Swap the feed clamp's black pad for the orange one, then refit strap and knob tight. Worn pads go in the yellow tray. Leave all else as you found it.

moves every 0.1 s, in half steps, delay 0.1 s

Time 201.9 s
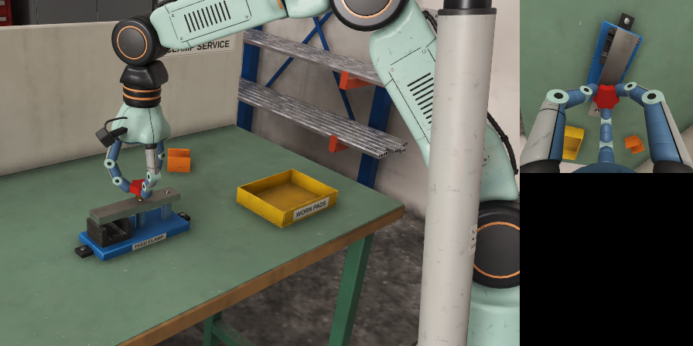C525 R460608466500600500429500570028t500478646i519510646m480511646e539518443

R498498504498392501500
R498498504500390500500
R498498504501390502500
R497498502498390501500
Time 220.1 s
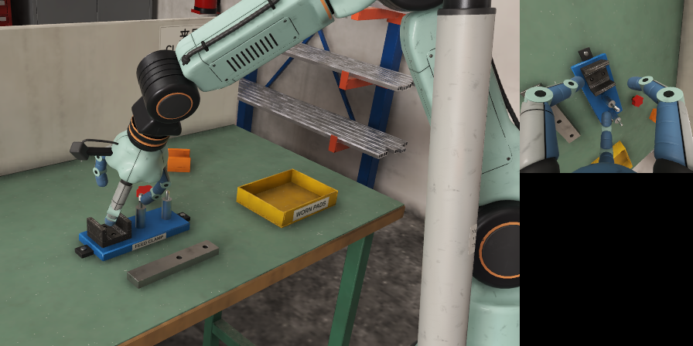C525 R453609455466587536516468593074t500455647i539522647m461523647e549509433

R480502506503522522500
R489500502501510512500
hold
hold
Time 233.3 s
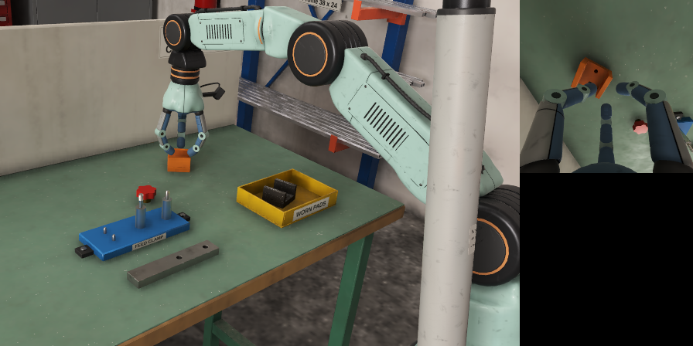C525 R470618535500600500513500401033t500475646i522513647m479512646e532546475

R500498500500500500500
hold
R499502498
R497508499
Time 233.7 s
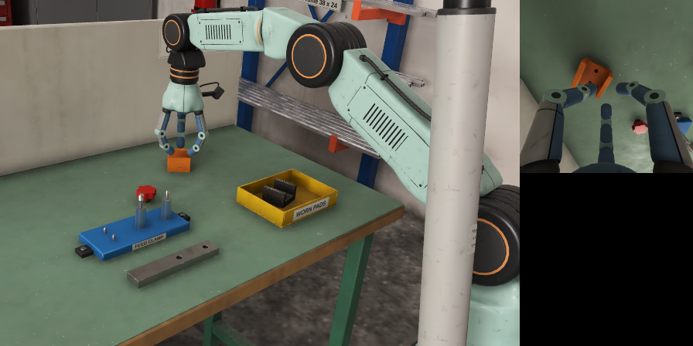C525 R470617535500600500514500401033t500475646i522513647m479512646e532547476

R497516499
R497524499
R499526498500498500500
R499524498t500501500i499499500m501500500
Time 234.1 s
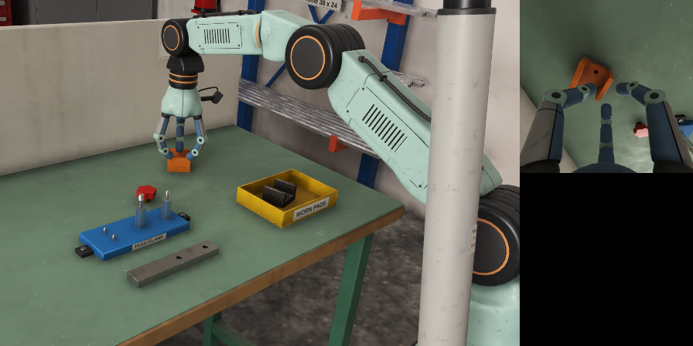C525 R469621535500600500514500401033t500475646i522513647m479512646e532548476

R499518498t500505500i496497500m504498500
R499512498
Rt500505500i495497500m504498500
Rt500505500i495498500m504498500
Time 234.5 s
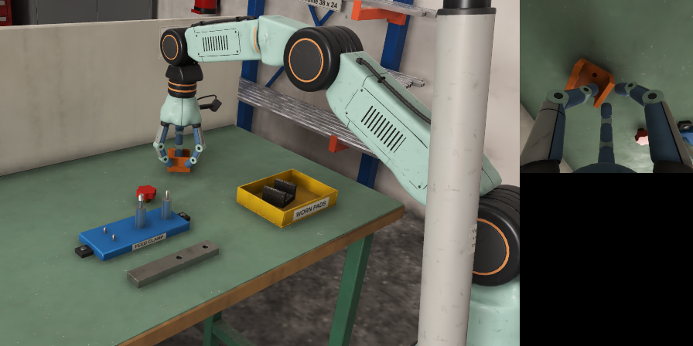C525 R469625535500600500515500401026t500480646i519510647m482510646e531549476

Rt500505500i495498500m504498500
Rt500505500i495497500m504498500
Rt500505500i495497500m504498500
Rt500505500i495497500m504498500
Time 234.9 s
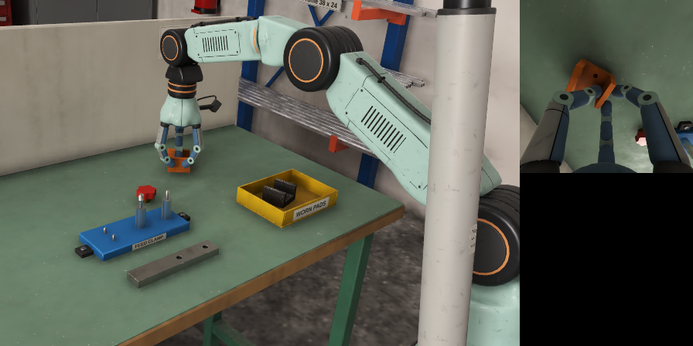C525 R469625535500600500515500401016t500484647i514508647m485509646e531548476

Rt500499500i499499499m504497500
Rt500499499m504497500
Rt500499499m505496499
Rm505496500
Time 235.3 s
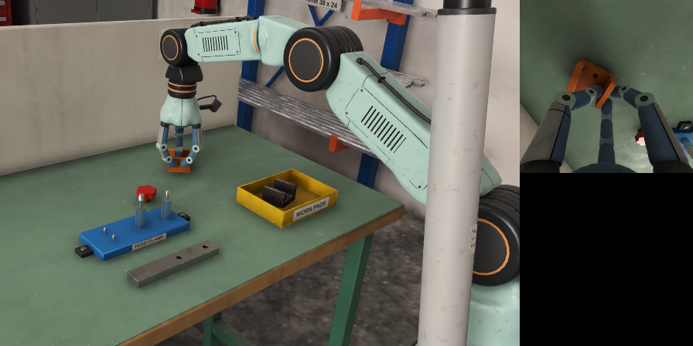C525 R469625535500600500515500401012t500484647i512507647m489507647e531548476

Rm505496499
R500498500m505496499
R500496500t500507497i493496497m508494495
R498486494500502500500t500518491i481489488m520488485
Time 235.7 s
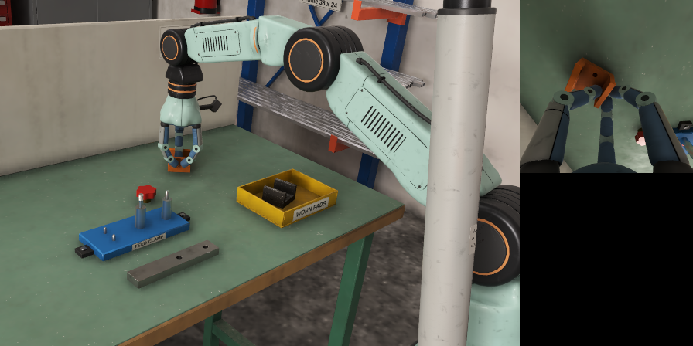C525 R469625535500600500515500401010t500483647i512507646m492505648e531548476

R495474482500506500500t500527483i471483476m530482472
R490462463500512500500t500528482i473484476m529480471
R483450446500518500500i473483476
R479442430500524500500m529480471
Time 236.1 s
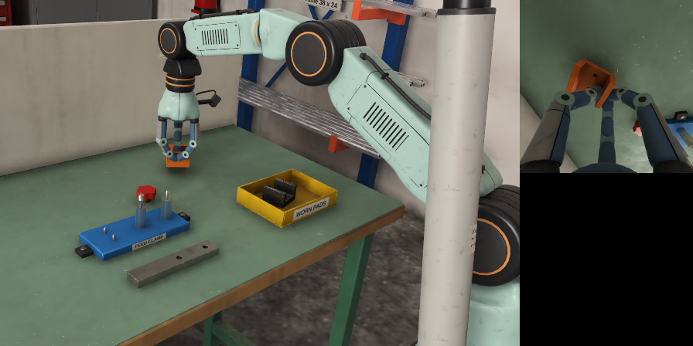C525 R468620531500600500510500400002t500486646i506505644m496505645e532544473

R477438419500526500500
R475436416500526500500
R473434412500528500500
R473442412500528500500
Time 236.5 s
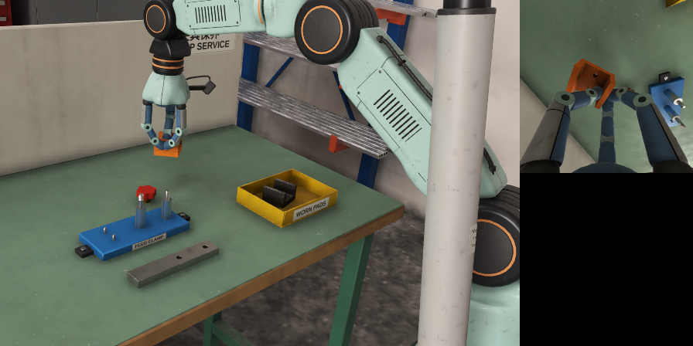C525 R463606514499600500491500400002t500487645i506505644m496505645e533533463

R473450410500530500500
R474464407500532500500
R472478401499532498500
R469490400498532501500
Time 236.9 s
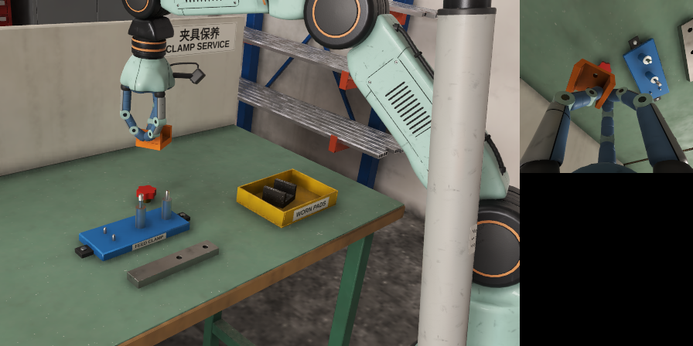C525 R457595493499600501468501405002t500487645i506505644m496505645e534526453

R469498396498534501500
R471504399500534500500
R471514404500532500500
R474532414498528501500
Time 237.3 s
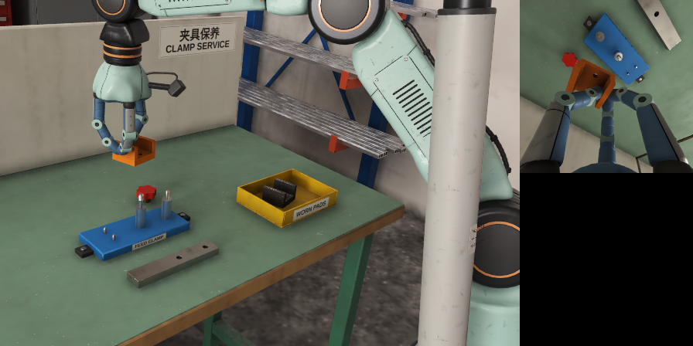C525 R450594471499600501445501416002t500487645i506505644m496505645e533523444

R478550428498524501500
R485562445500518500500
R489568462500512500500
R493560478498506501500
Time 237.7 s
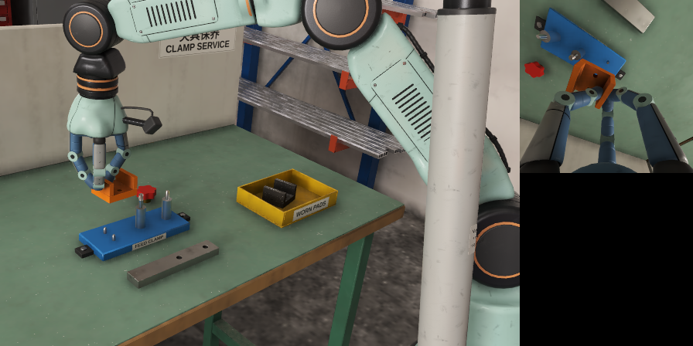C525 R445605454499600502430501428002t500487645i506505644m496505645e529524439

R496542491498504501500
R501526497
R502516499
R501506502
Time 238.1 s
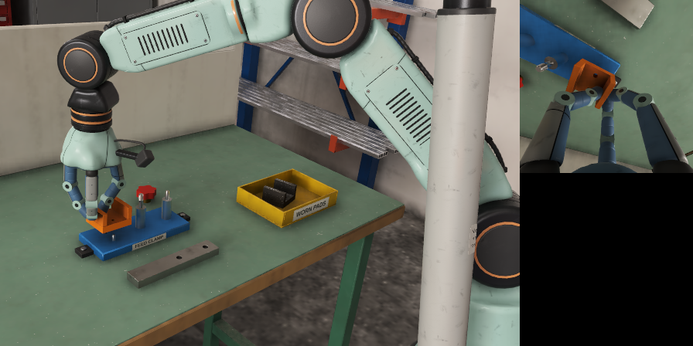C525 R444615451499600501428500431002t500487645i506505644m496505645e526527438

hold
hold
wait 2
R499500498502500499500
R497502499503502498500
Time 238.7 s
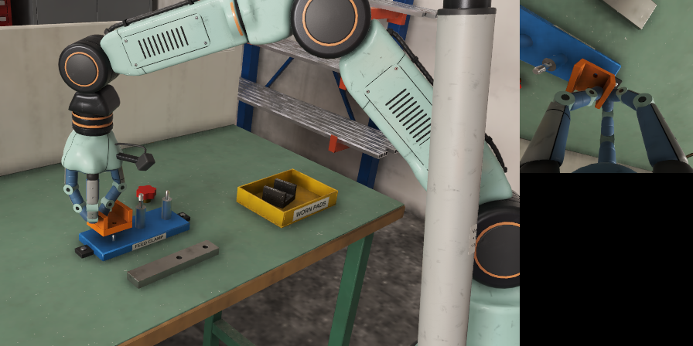C525 R444616451499600501428500431002t500487645i506505644m496505645e526527438

R497504499503504498500
R498506501503504498500
R500508500503504498500
R500510500
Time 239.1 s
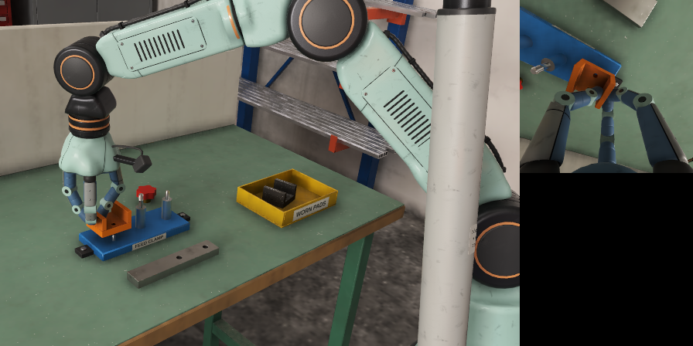C525 R443617451501600504426503433002t500487645i506505644m496505645e525528438

R500510500
R500510500
R500512500
R500512500
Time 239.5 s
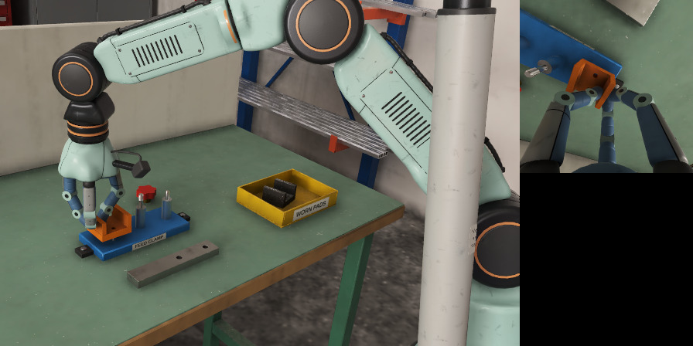C525 R443619451501600504426503433002t500487645i506505644m496505645e524529438

R500510500
R500506500
hold
R500500500
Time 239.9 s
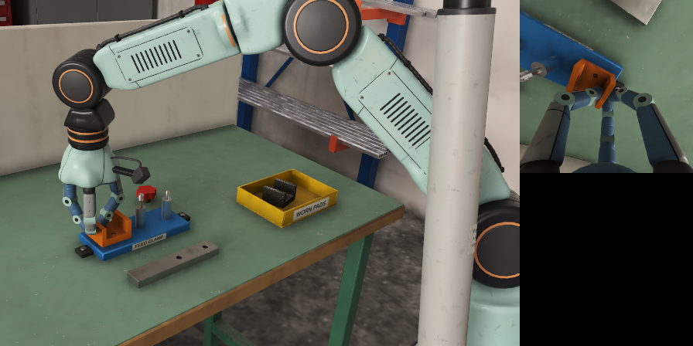C525 R443621451501600504426503433002t500487645i506505644m496505645e524529438

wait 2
Rt500514493i485491490m517489488
R500498500t500501500i499500500m501500500
Rt500498500i502501500m498501500
Rt500496500i503502500m497502500
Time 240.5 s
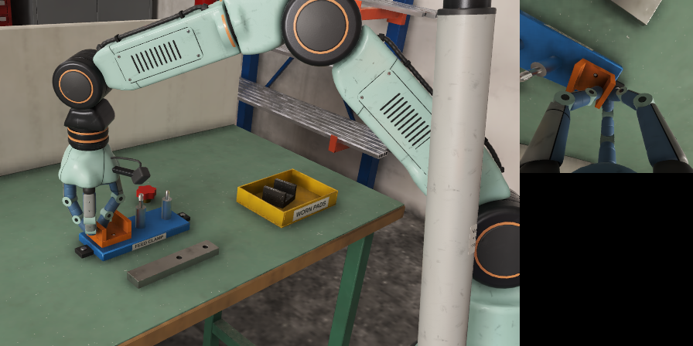C525 R443621451501600504426503433006t500485646i507506645m494506647e524529438

Rt500491499i508504500m488506499
Rt500490500i509504502m488505500
Rt500494500i509504502m489504500
R500498500t500497501i509504502m491503501
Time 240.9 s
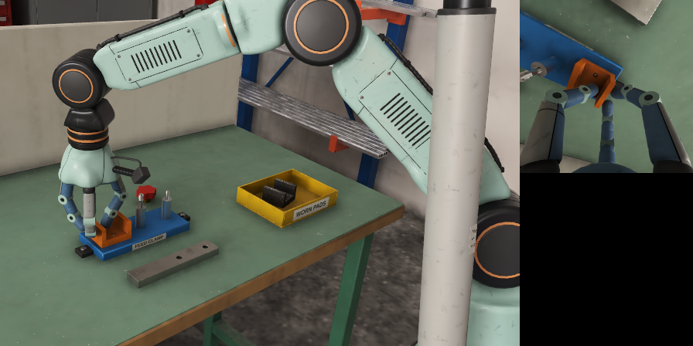C525 R443621451501600504426503433023t500476646i514509645m485511646e524529438

R500494500t500487501i517509501m484508501
R500488500t500477501i524513501m476513501
R503476501500502500500t500479500
R504466499501506502500
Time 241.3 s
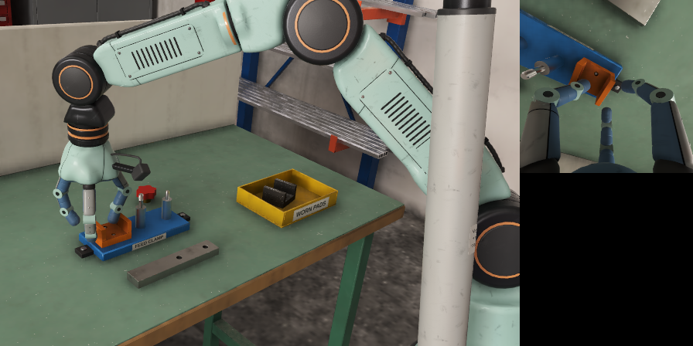C525 R444619451501600504426503433061t500460647i533519647m467519647e524529438

R515462497501520502500t500494499
R527462497498538501500
R541470497498558501500t500499500
R553482496498574501500
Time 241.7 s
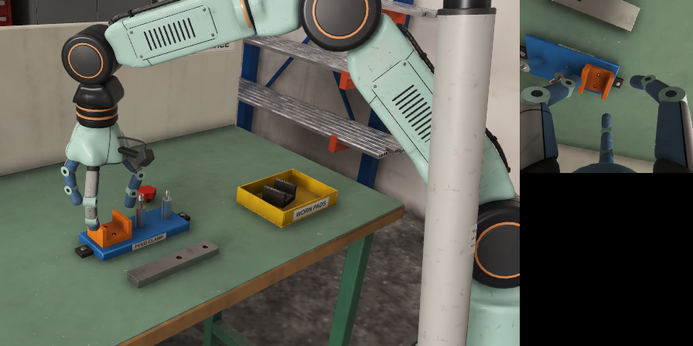C525 R449610451500600504410502457080t500451646i541524647m458524647e531522437

R559496494498582501500
R560506493498586501500
R560514493498588501500
R560522493498588501500
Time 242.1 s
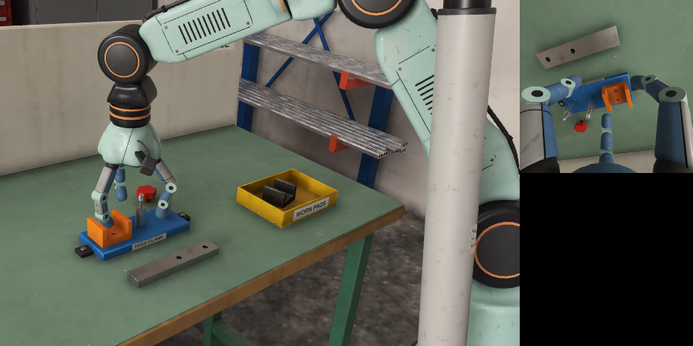C525 R463611449500600502402500521080t500451647i541524647m458524647e541514437

R556530494498580501500
R550534495498570501500
R535532495497550499500
R524528496499534498500
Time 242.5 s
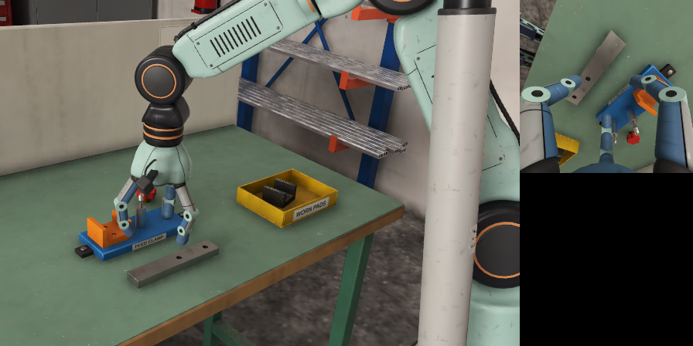C525 R473617448500600501423499564080t500451647i541524647m458524647e546511438

R512520499500518500500
R503510501
R500504500
hold
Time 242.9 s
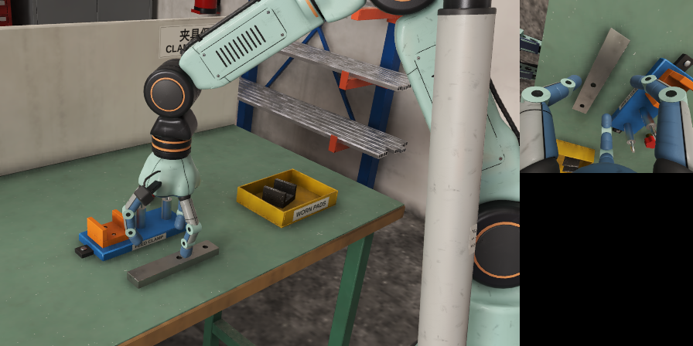C525 R475621448500600500431500573080t500451647i541524647m458524647e547511438

hold
hold
R500506500
R499512498500498500500
R499520498
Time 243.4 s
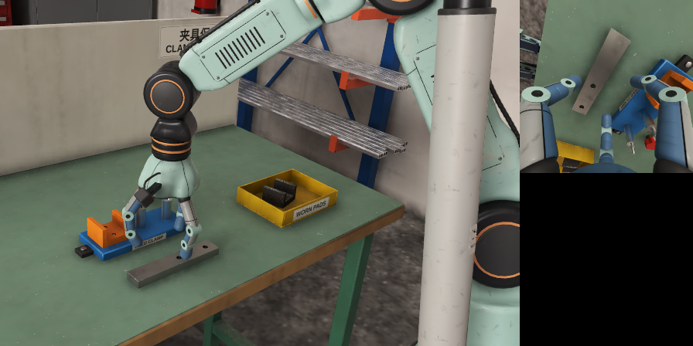C525 R475622448500600500431500572080t500451647i541524647m458524647e546511438

R501526497
R502528499500498500500
R500524500t500505500i496497500m504497500
R500516500
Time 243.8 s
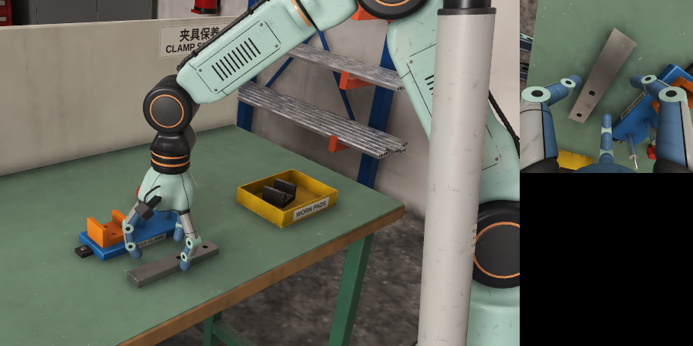C525 R475628447500600500430500571080t500451647i541524647m458524647e544513438

R500508500t500505500i496498500
Rt500505500i495498500m505497500
Rt500505500i495498500m505498500
Rt500499500i495497500m505497500
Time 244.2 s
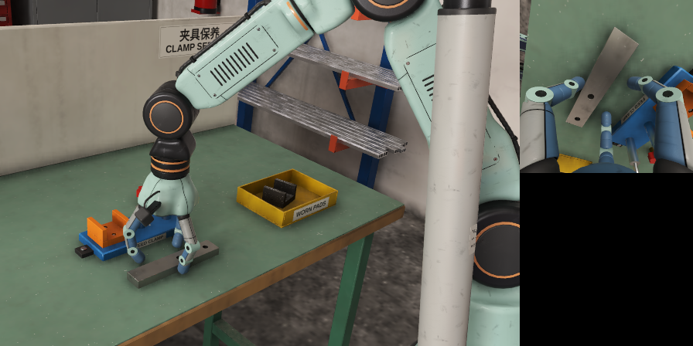C525 R475629447500600500430500571069t500457647i536521647m463521647e543513439

Rt500499500i495497500m505497500
Ri495497500m505497500
Ri495497500m505497500
Ri495497500m505497500
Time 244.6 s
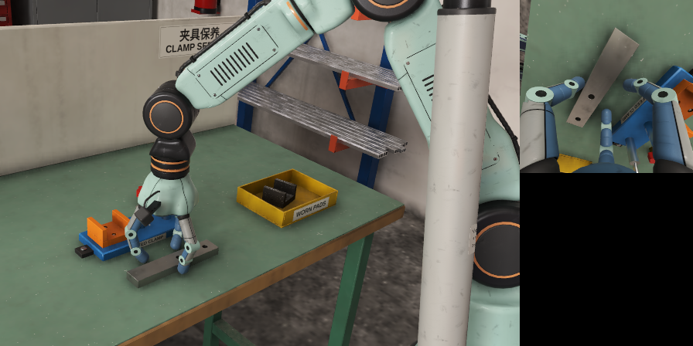C525 R475629447500600500430500571061t500456647i531518647m469518647e543513439

Ri495497500m505497500
Ri495497500m505497500
Ri495497500m505497500
Ri495497500m505497500
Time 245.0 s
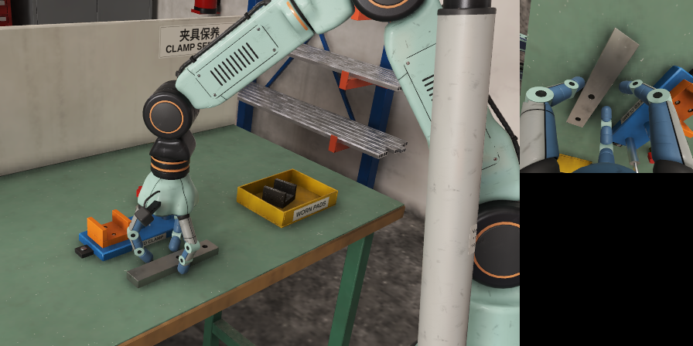C525 R475629447500600500430500571051t500456647i524514647m475514647e543513439

Ri495497500m505497500
Ri495497500m505497500
Ri495497500m505497500
Ri495497500m505497500
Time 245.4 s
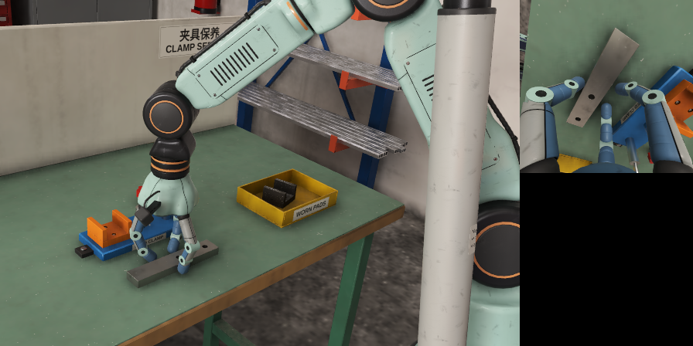C525 R475629447500600500430500571043t500456647i519511647m480512647e543513439

Ri495497500m505497500
Ri495497500m505497500
Ri495497500m506497500
Ri494497500m506497500
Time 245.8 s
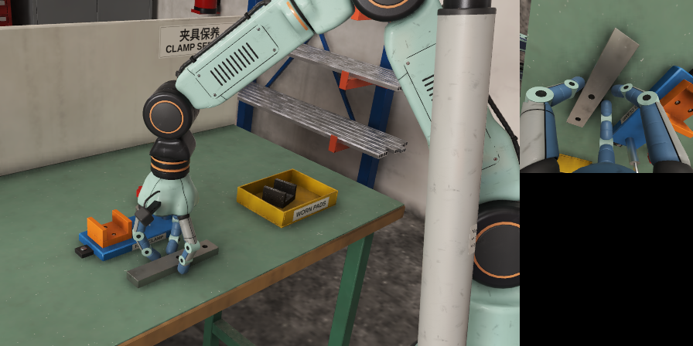C525 R475629447500600500430500571034t500456647i513508647m486508647e543513439

Ri494497499m506497499
Ri494497499m506497499
Ri495497500m505497500
Ri496497500m504497500
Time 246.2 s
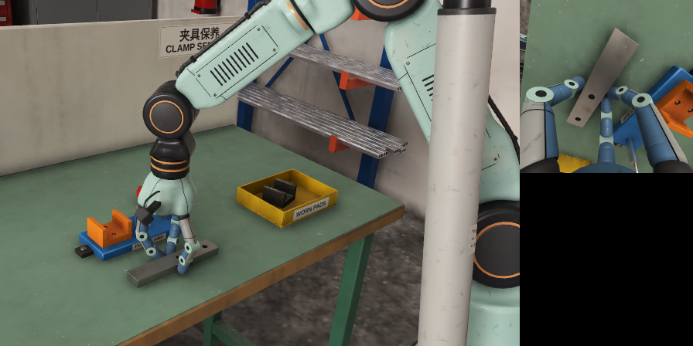C525 R475629447500600500430500571025t500456647i507505647m492505647e543513439

Rt500501499i499499499m501499499
Rt500510498i490494493m510494493
Rt500505500i497498499m504498499
Rt500504500i494497497m506497497
R500500500t500515497i481490487m519490487
Rt500526491i470483473m530484473
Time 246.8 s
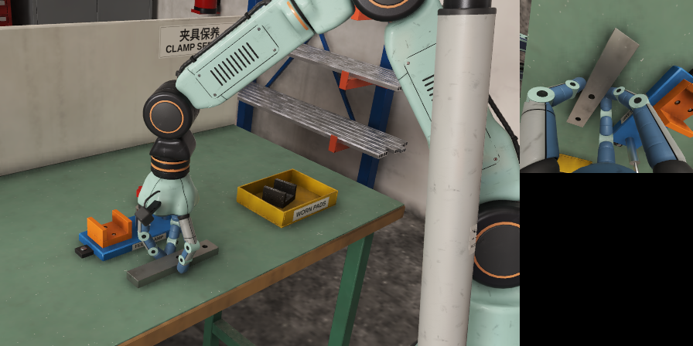C525 R475629447500600500430500571021t500458647i506503647m494503647e543513439

Rt500530489i467482469m532482469
Rt500530489i467482469m533482469
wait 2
R500496500
R498488501
R494472506
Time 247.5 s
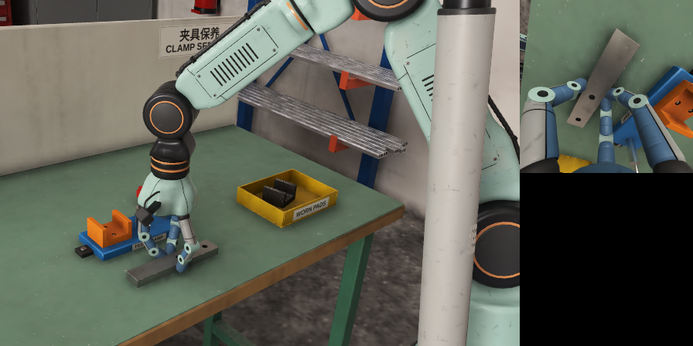C525 R475629447500600500430500571017t500461646i505502646m495502646e543513439

R489456509
R484440516
R480424521
R476416526
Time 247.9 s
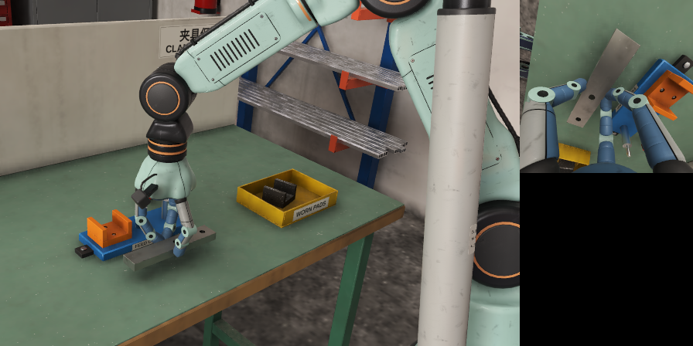C525 R473621449500600500430500571017t500461646i505502646m495502646e545512438

R476418528
R472430531
R467442537500502500500
R460462544
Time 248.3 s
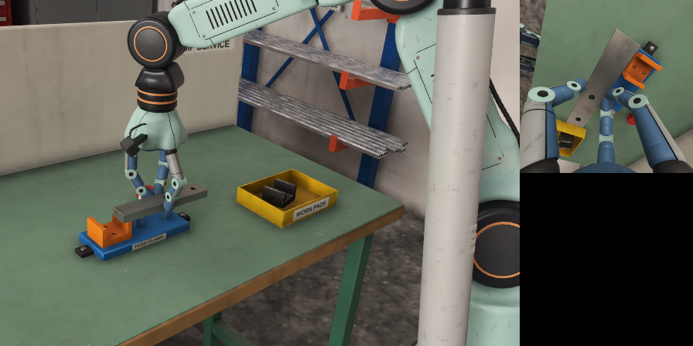C525 R467604456500600500430500571017t500461646i505502646m495502646e547511439

R455482547
R459506542
R467522534
R480528523
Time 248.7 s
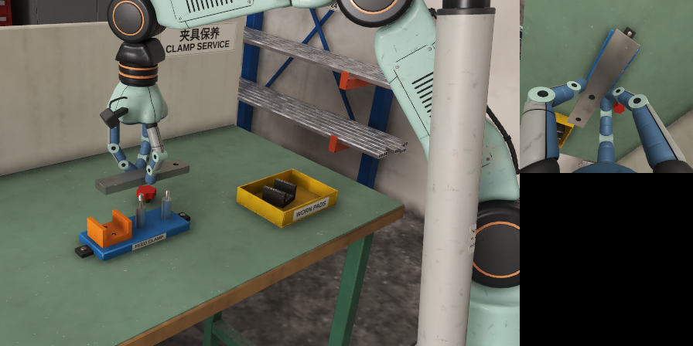C525 R458600465500600500430500572017t500461646i505502646m495502646e539517442

R489526512
R498516504
R500506500
R502500499
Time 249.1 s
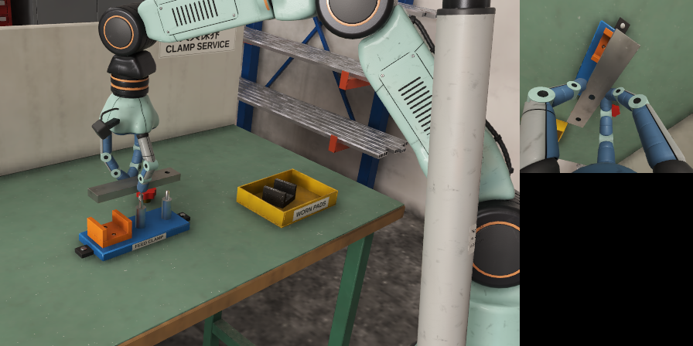C525 R455606469500600500430500572017t500461646i505502646m495502646e535521444

hold
hold
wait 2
R500498500499500498500
R502500499
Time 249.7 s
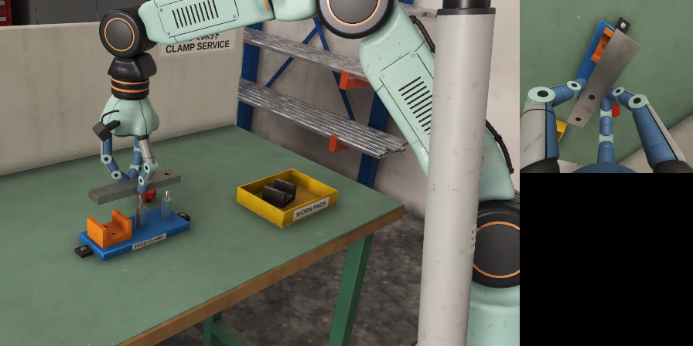C525 R455606469500600501430499572017t500461646i505502646m495502646e535521444

R502502499
R502502499
R502506499499500498500
R501508497
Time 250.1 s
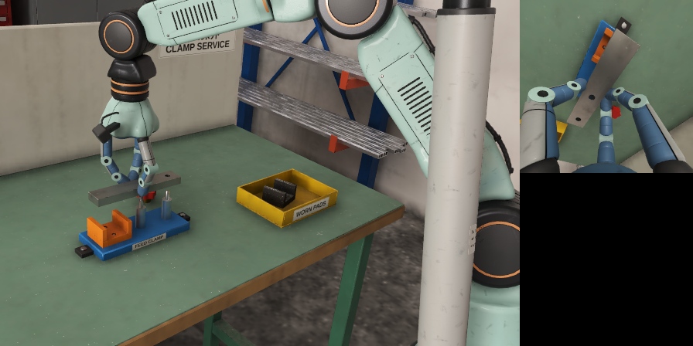C525 R455607469500600500430500572017t500461646i505502646m495502646e535521444

R500506500
R500506500
R502504499
R502500499
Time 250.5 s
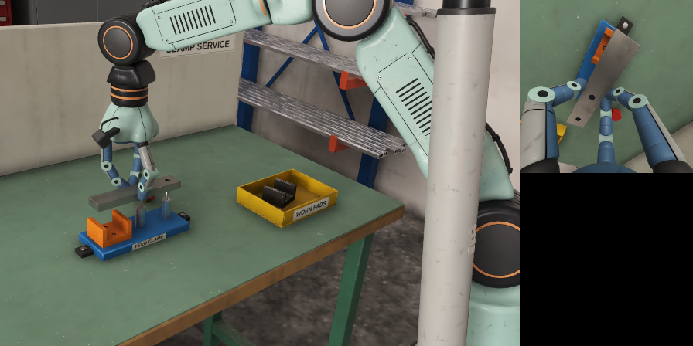C525 R455610468501600500430501572017t500461646i505502646m495502646e534522445

R500498500
hold
hold
hold
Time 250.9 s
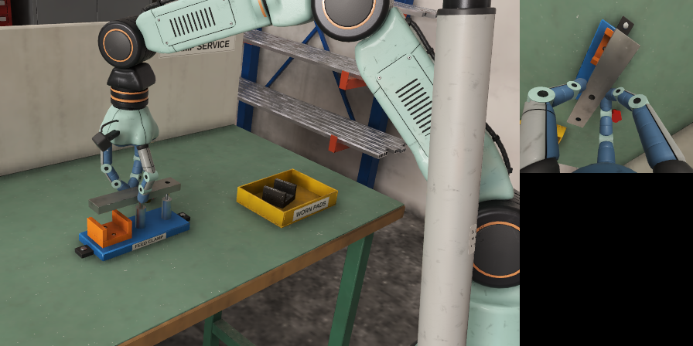C525 R455610468501600500430501572017t500461646i505502646m495502646e534522445

hold
hold
R503496501
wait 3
R500498500
R500502500
R502508499
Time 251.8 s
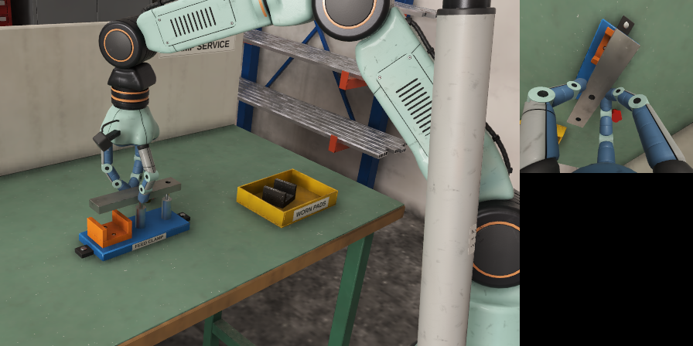C525 R455611468501600500430501572017t500461646i505502646m495502646e534522445

R502512499
R500514500
R500514500
R500508500
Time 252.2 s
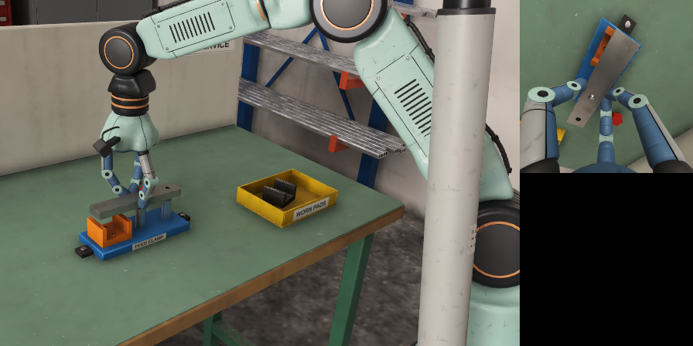C525 R455614468501600500430501572017t500461646i505502646m495502646e533522445

R500504500
hold
hold
R502500499t500522493i474485479m526485479
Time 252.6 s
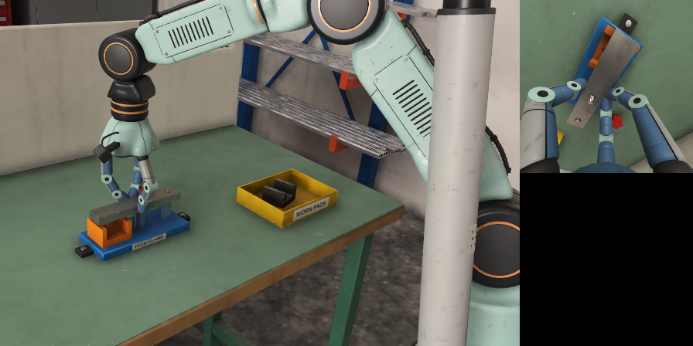C525 R455615468501600500430501572017t500461646i505502646m495502646e533523445

R502498499t500508498i490494494m510495494
Rt500499500i501500500m499500500
Rt500497500i502501500m497501500
Rt500496500i504502499m496502499
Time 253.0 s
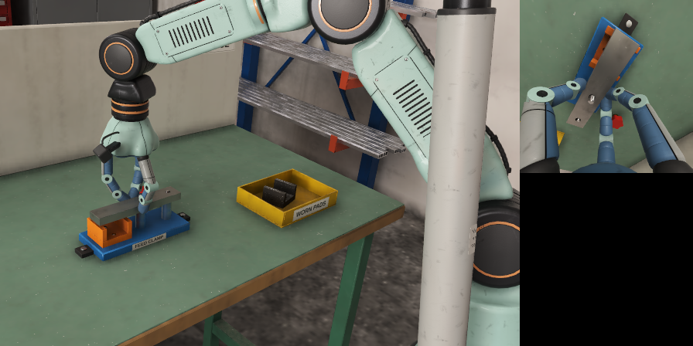C525 R455615468501600500430501572021t500458646i506503647m494503647e533523445

Rt500483500i523514500m477514500
R500500500t500473500i538522499m465521500
Rt500481500i534520500m467520500
Rt500495500i521512500m479512500
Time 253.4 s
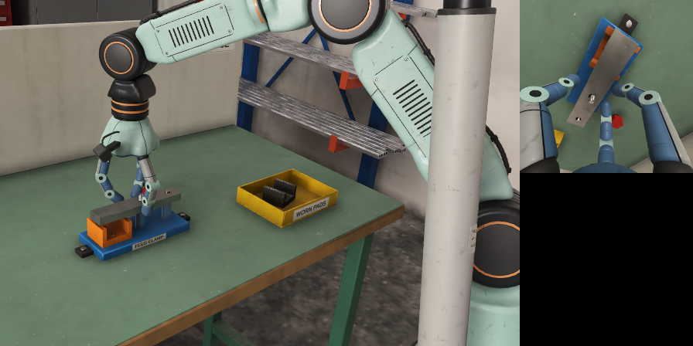C525 R455615468501600500430501572070t500438647i530517647m471517647e533523445

Rt500506500
Rt500509500i502501500
R500494500t500510500
R500488500t500510500
